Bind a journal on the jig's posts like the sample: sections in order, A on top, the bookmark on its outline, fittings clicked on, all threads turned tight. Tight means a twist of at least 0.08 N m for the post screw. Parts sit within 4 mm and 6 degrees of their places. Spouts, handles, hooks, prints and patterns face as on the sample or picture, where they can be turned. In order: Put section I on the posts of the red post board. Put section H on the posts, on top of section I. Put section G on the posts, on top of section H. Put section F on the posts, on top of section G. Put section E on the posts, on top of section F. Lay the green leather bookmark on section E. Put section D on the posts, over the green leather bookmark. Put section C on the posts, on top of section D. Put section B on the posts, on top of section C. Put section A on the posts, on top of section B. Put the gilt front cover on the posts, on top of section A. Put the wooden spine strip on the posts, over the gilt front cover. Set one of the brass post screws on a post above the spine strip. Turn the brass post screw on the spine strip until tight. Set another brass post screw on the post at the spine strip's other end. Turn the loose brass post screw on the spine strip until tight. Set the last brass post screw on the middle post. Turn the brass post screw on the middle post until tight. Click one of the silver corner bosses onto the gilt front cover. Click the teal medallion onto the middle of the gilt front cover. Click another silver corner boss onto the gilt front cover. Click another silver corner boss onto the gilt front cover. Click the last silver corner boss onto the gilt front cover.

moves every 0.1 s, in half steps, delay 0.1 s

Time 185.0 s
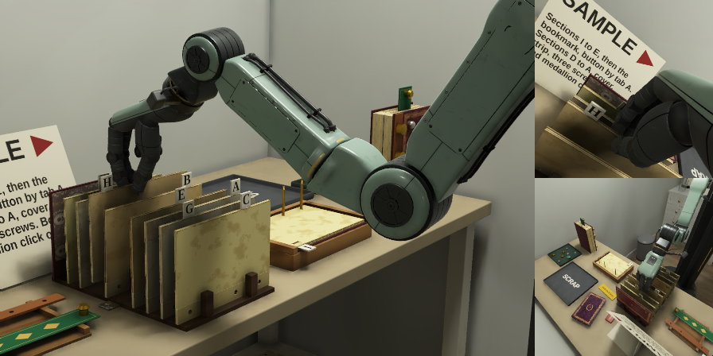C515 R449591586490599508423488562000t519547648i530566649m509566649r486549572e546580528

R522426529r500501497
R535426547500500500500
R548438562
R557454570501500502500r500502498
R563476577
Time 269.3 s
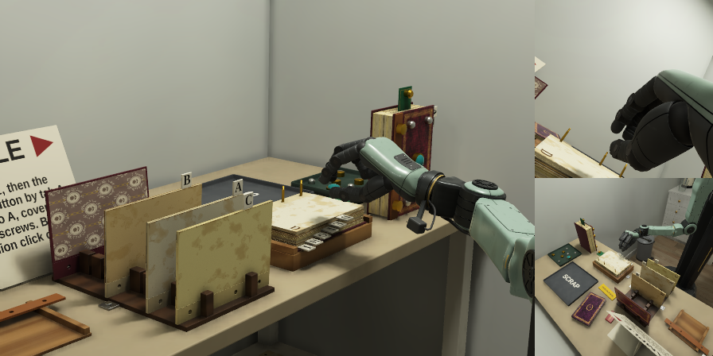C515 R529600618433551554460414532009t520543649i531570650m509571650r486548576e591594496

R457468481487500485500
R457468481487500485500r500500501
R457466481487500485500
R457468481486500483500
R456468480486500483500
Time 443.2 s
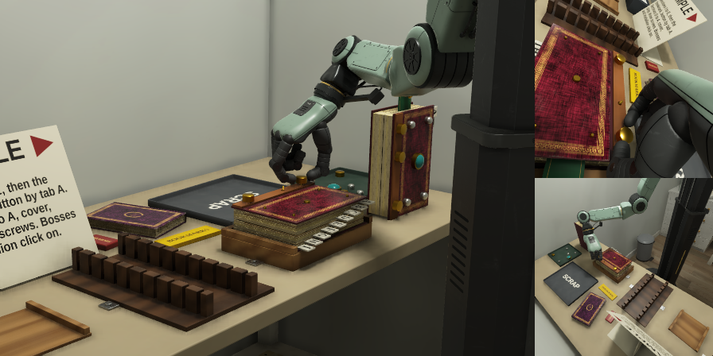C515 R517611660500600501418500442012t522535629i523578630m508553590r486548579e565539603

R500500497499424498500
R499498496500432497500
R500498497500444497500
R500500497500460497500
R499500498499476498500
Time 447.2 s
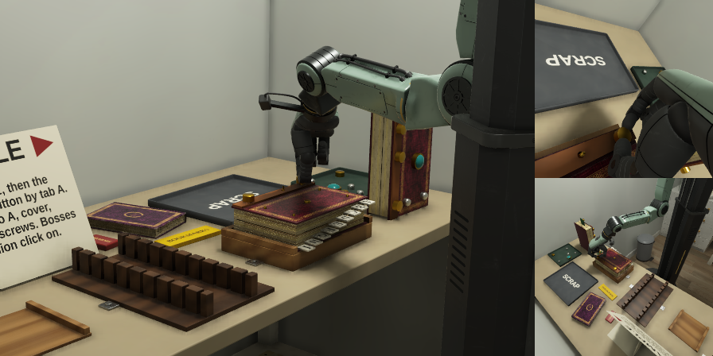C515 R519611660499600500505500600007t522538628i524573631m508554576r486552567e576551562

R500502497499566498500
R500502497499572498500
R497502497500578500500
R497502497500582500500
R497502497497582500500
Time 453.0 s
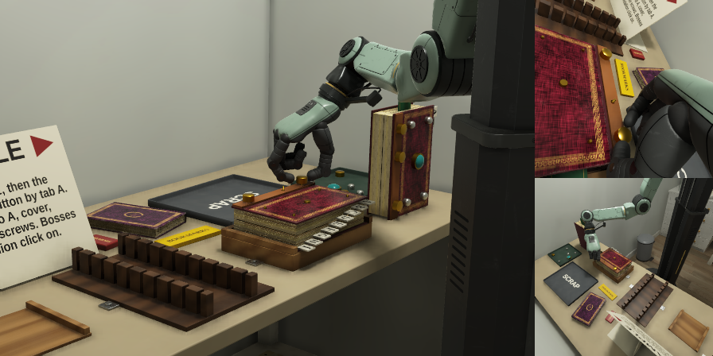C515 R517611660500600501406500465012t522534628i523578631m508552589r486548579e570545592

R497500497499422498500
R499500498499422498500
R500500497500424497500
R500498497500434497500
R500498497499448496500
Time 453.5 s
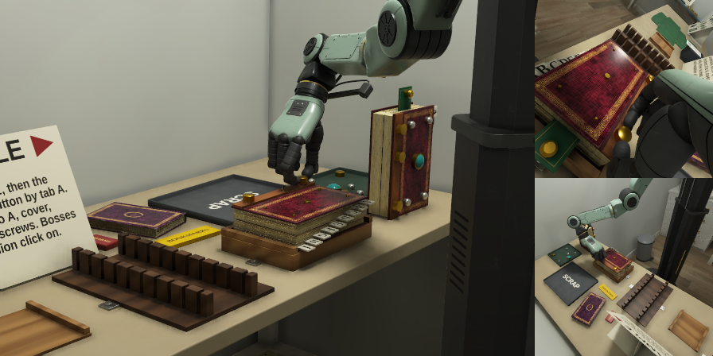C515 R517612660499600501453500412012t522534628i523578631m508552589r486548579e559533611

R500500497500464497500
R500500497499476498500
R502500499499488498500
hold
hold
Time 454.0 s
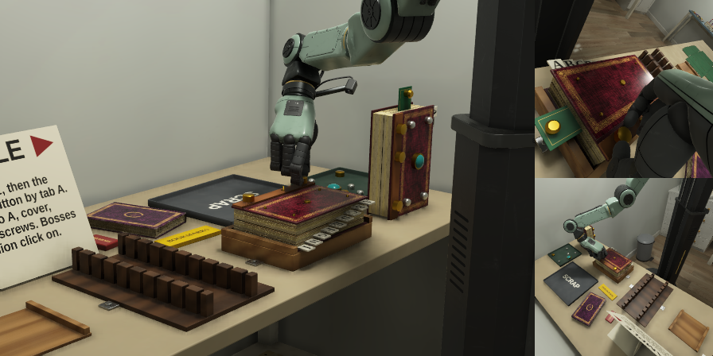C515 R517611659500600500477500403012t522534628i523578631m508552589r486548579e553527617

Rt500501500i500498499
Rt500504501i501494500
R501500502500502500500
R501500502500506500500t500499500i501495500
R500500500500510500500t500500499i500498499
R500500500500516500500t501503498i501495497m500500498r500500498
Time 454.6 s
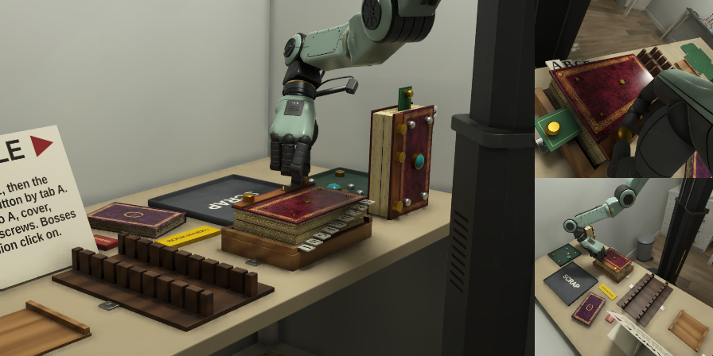C515 R517611659500600500474500403009t522535629i524574631m508552589r486548579e553527617

R501500502501530502500t501508497i501493496m500500496r500500496
R501500502501544502500t501509497i501492496
R503500503500560500500t501509497i501492496m500500496r500500496
R503500503500574500500m500500496r500500497
R503500503500582500500m500500496r500500497
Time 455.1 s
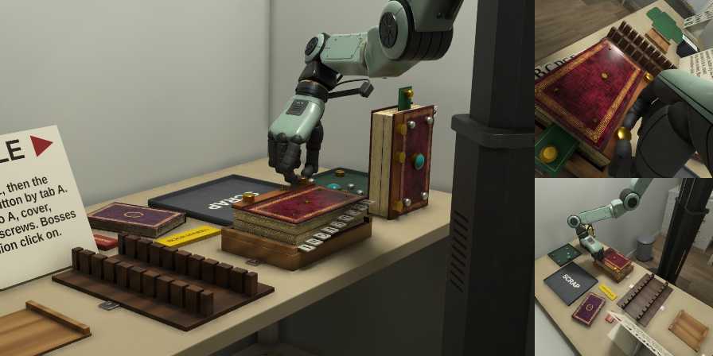C515 R517611660501600500432501427006t521538628i524573630m508552583r486549574e562536607

R503502500501582502500m500500496r500501497
R503502500501582502500
R503502500501582502500m500500496r500501497
R503502500501582502500
R503502500501582502500m500501497r500501497
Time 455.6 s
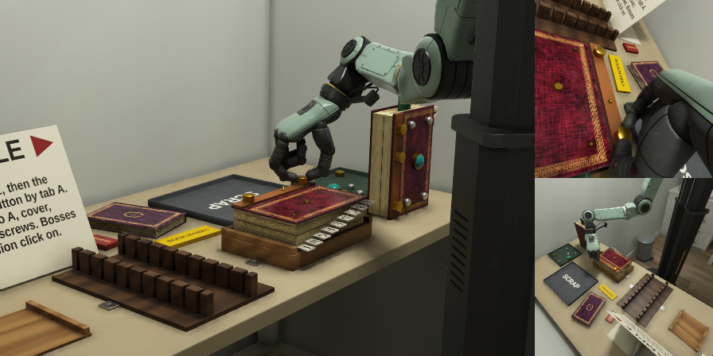C515 R517611660501600500400501496006t521538628i524573630m508553578r486550570e572547585

R503502500501578502500
R503500500501572502500
R502502499502564499500t502508497m500501499r500501499
R502502499502560499500
R502502499503558500500
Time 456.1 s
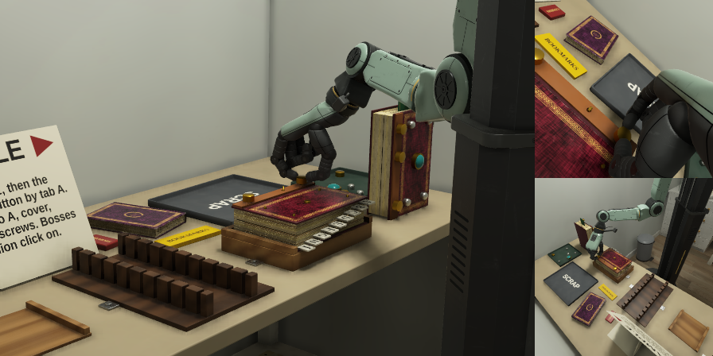C515 R518611660501600499416501554007t521538628i524572630m508554576r486551568e576551570

R502502499503554500500
R502502499500550500500
R502502499500550500500
R502502499502550499500
R500502497502550499500
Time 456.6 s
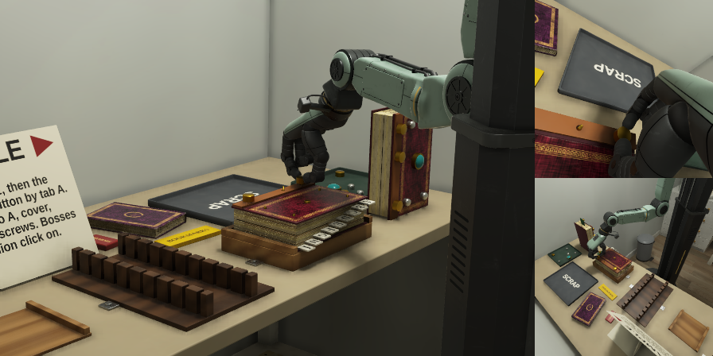C515 R519611660500600499453501588007t522538628i524572630m508554575r486551567e578551561

R500502497502550499500
R502502499500550500500
R500502500500552500500
R499502498500554500500
R499502498500558500500
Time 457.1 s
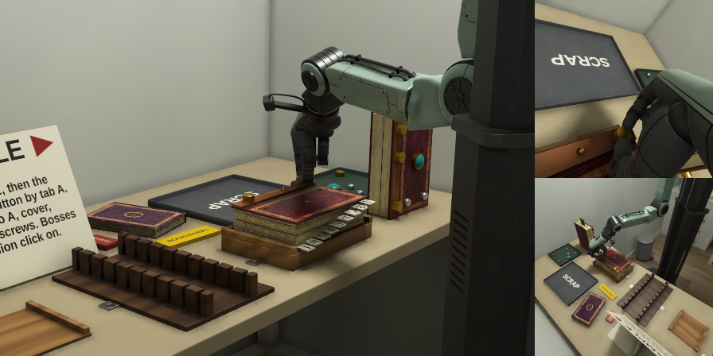C515 R519611660499600500505500600007t522538628i524573630m508554575r486551567e576551562

R499502498499562498500
R499502498499566498500
R499502498499574498500
R499502498499580498500
R499502498499582498500
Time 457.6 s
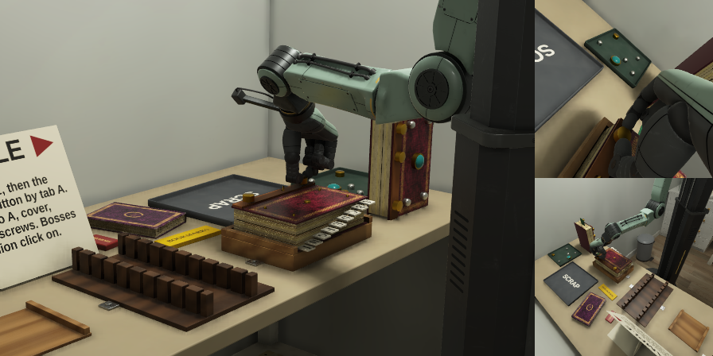C515 R519611659499600501566500575007t522538628i524572630m508554575r486551567e564549573

R499502498497582500500
R497502500497582500500
R497502500496580498500
R497500500496570498500
R500500500497554500500
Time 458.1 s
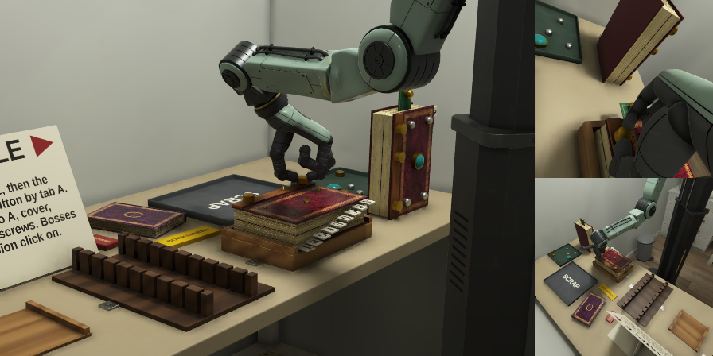C515 R518611659499600501599500516007t521538628i524572630m508554575r486551567e550542586

R500502500497538500500
R500502500497526500500
R500500500497514500500
hold
R500502500498500501500
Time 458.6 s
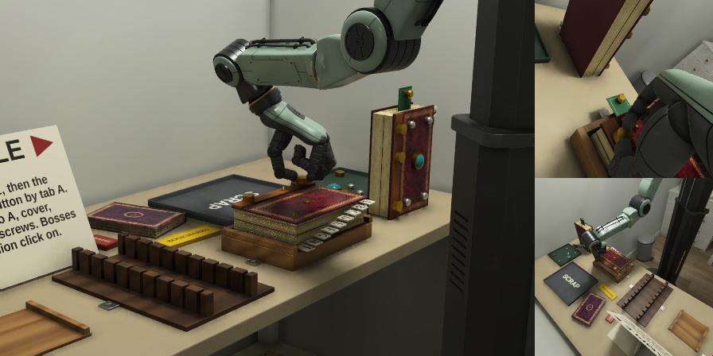C515 R518611658500600501599500489007t521538628i524572630m508554575r486551567e544536595

hold
Rt502507498i501493498
Rt501503499i500497499
Rt500499500i500501500
hold
Rt500499500
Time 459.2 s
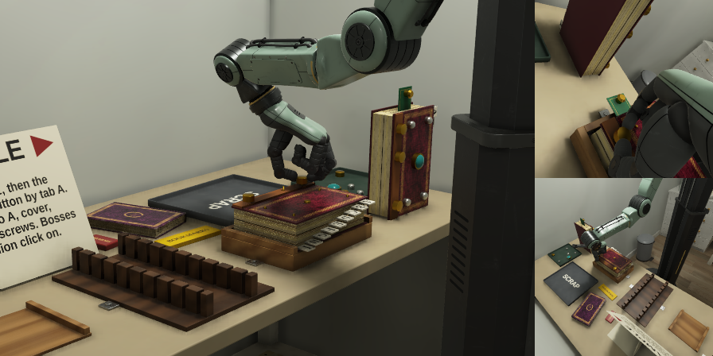C515 R518611658500600500599500489009t521537628i524574630m508554575r486551567e544536595

Rt500499500i500501500
Rt500497500i500502500
Ri500502500
hold
R500500500500496500500i499502500m500499504r500499503
R500500500500492500500t501501500m500498508r500499506
R501500502500482500500m500498509r500499506
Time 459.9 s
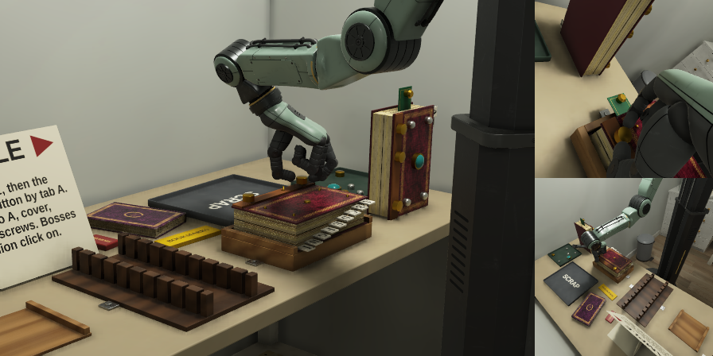C515 R518612658500600500600500492013t521533628i523577630m508554578r486551569e544537595

R501498502500470500500i500501500m500499508r500499507
R503500500500452500500m500500506r500499506
R503500500501434502500r500499505
R503500500501424502500m499501502r500499503
R503500500502422499500t500500501
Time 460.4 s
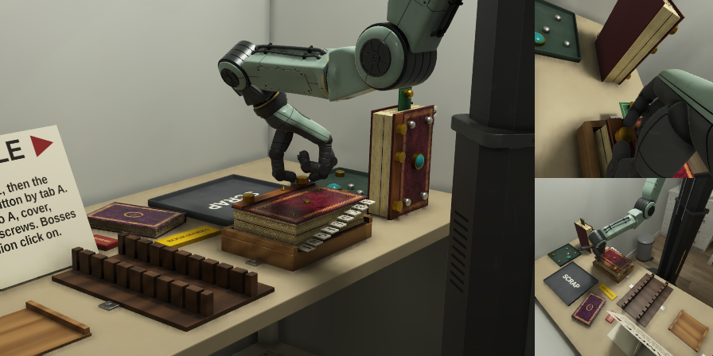C515 R518611659499600499594501535012t522534628i523578630m508552588r487549579e554544582

R503500500502422499500m500500501
R501502502501422502500
R501502504501424502500
R503500503501426502500
R501500502501430502500
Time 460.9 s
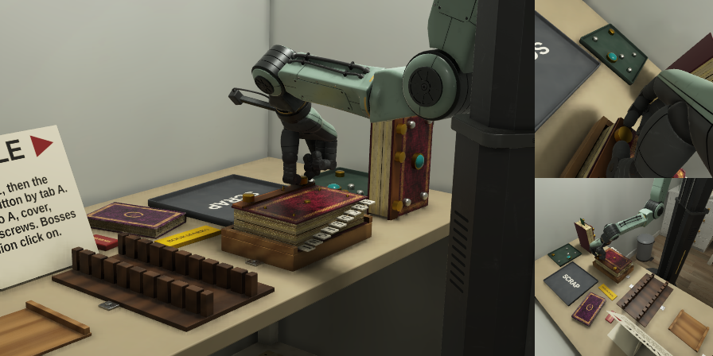C515 R519612659500600499552501585012t522534629i523578630m508552589r487548579e567550570

R498500501501434502500
R498500501501438502500
R500500503501444502500
R500500503500448503500
R500500503500448503500
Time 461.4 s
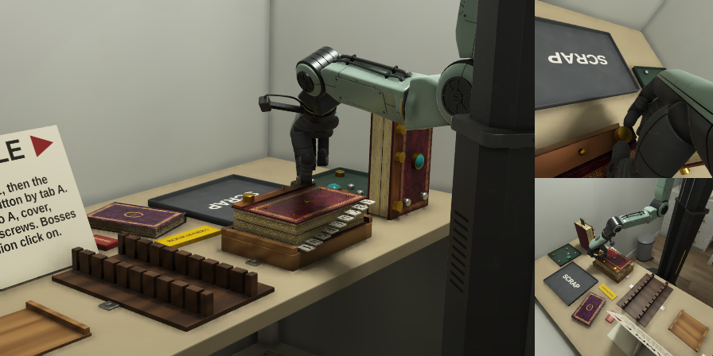C515 R519611660501600499493501600012t522534629i523578630m508552589r487548579e577551561

R500502500501450502500
R498500501501450502500
R498500501500450500500
R500500503500450500500
R498500501498448501500
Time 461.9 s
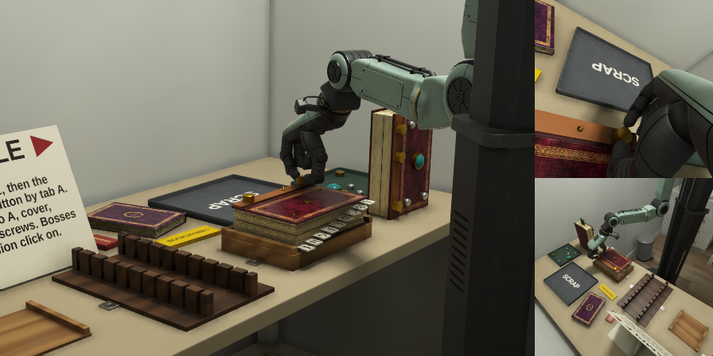C515 R518611660501600500447500585012t522534629i523578630m508552589r487548579e578551561

R498500501498448501500
R498500501500444500500
R500500500500442500500
R498500501500438500500
R498500501500432500500
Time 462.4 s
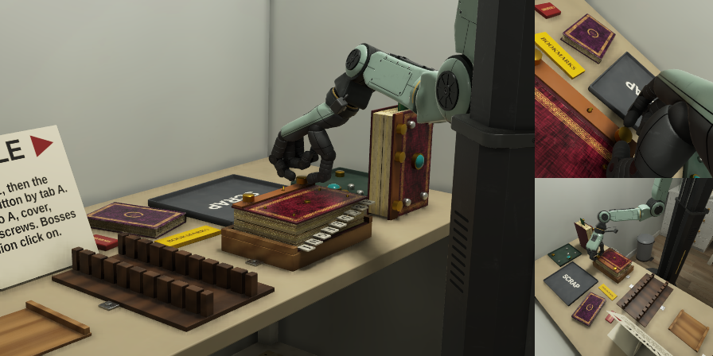C515 R518611660500600500409500542012t522534629i523578630m508552589r487548579e575550573

R497500500499426498500
R497500500499424498500
R497500500499422498500
R499500498499422498500
R499500498499422498500
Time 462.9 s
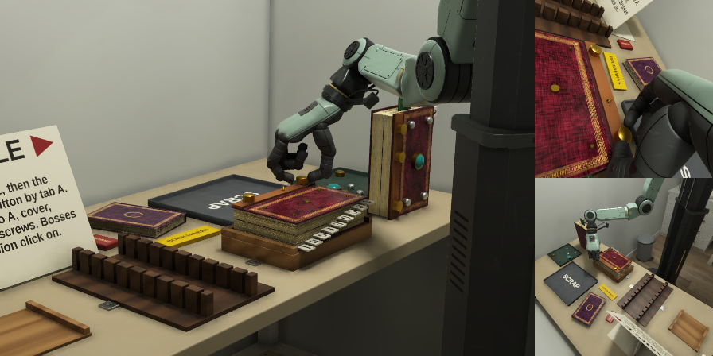C515 R517611660500600501404500472012t522534629i523578630m508552589r487548579e569544594

R499500498499422498500
R499500498497422497500
R500500497497422497500
R499498496499428498500
R500498497500442497500
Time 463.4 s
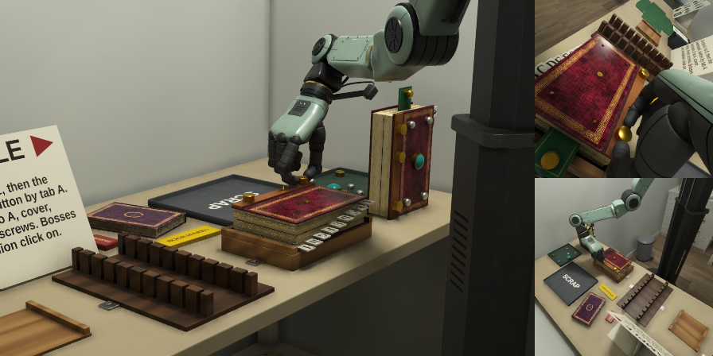C515 R517612660499600500448500415012t522534629i523578630m508552589r487548579e558532612

R500500497500456497500
R500500497499470498500
R500498500500484500500
R500500500500494500500
R500500500
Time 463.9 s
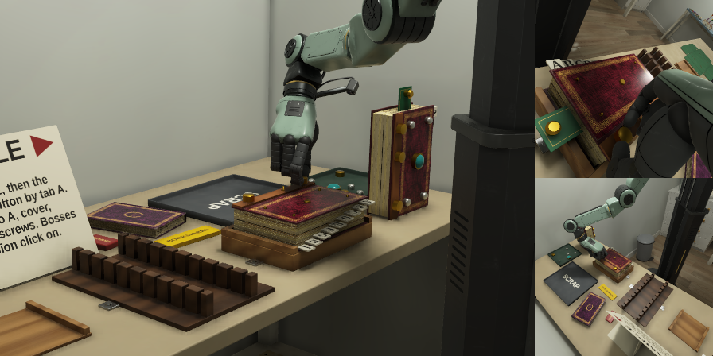C515 R517611659499600500476500403012t522534629i523578630m508552589r487548579e553527616

hold
hold
Rt500503500i500497500
R500500500502500499500t500505500i500495500
R500500500502502499500
R500500500500504500500t500498499i501495500
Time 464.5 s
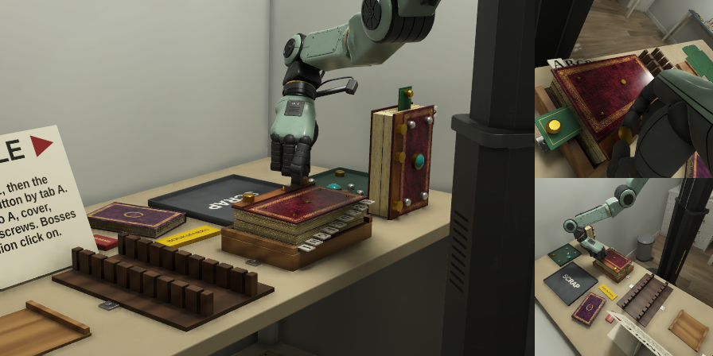C515 R517611660500600501477501403009t522536629i523576631m508552589r487548579e553527616

R500500500500510500500t500500498i500499499
R500500500500518500500t501504497i501496497m500500497r500500498
R501500502500530500500t501508497i501494496m500499496r500500496
R501500502500542500500t501508497i501493497
R501500502500560500500t501508498i501493498m500500496r500500496
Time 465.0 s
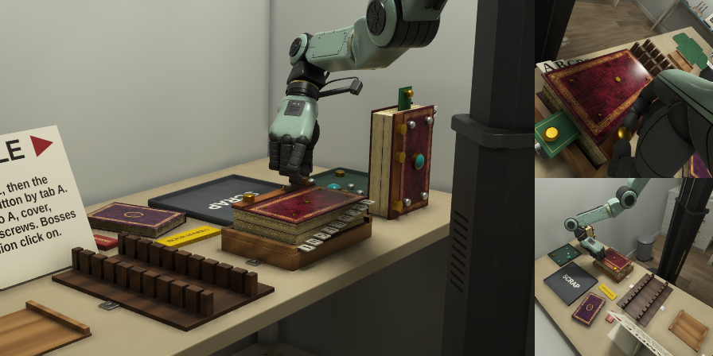C515 R517612660501600501463501407007t522537628i524573629m508552587r487548578e556529614

R501500502500574500500m500500496r500500497
R503500500501580502500i501492497m500500496r500500497
R504502502501582502500t501508497m500500496r500501497
R503502500500582503500i502491496m500500496r500501497
R503502500501582502500
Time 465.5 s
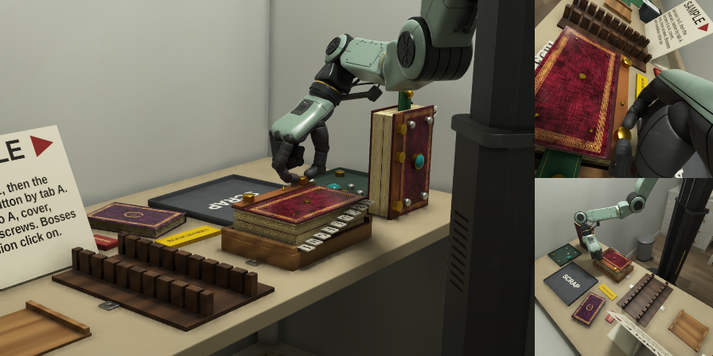C515 R517611660501600500409501459005t522538628i524573630m508552580r487549572e569543594

R503502500500582500500t502508497m500501497r500501497
R503502500500582500500
R503502500501576502500
R503502500503570500500m500501499r500502499
R502502499502566499500
